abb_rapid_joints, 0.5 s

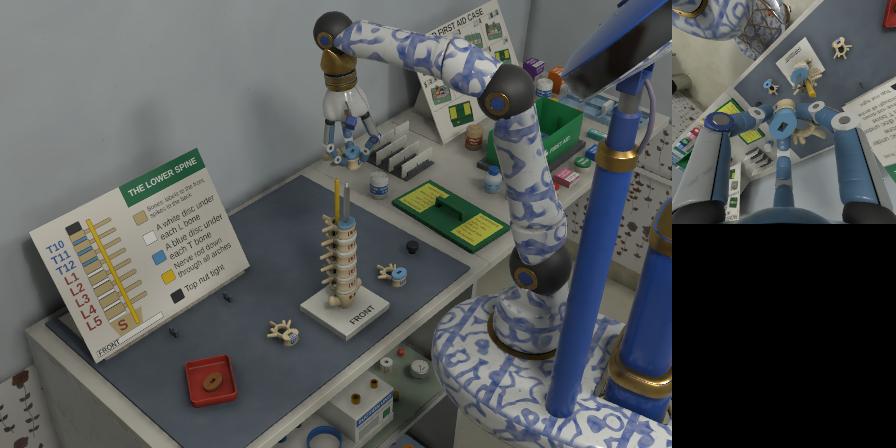R joints 8 13 13 77 -4 99 -5, 457 12 1194, -14 -3 -99, 98 17 -14, 30, tips 0 -22 146, 21 11 146, -21 12 146. Torso joints 521. Base. Camera -268 1214 2102, 43 -67 -61, -85 -53 -1
MoveAbsJ [8.0,12.9,13.4,76.5,-3.9,98.9,-4.8], vmax, fine, tool0;
g_MoveTo 30.4;
Set_thumb [0.0,-22.5,146.0];
Set_index [20.8,10.9,146.2];
Set_middle [-20.6,11.6,145.7];
Set_torso [521.2];
Set_base [0.0,0.0,0.0];

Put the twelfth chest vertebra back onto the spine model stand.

MoveAbsJ [5.2,12.2,15.0,77.6,-3.3,99.1,-1.5], vmax, fine, tool0;
g_MoveTo 15.4;
Set_thumb [0.0,-14.8,143.1];
Set_index [11.3,4.8,142.2];
Set_middle [-11.9,5.8,142.3];
Set_base [0.1,0.0,0.0];
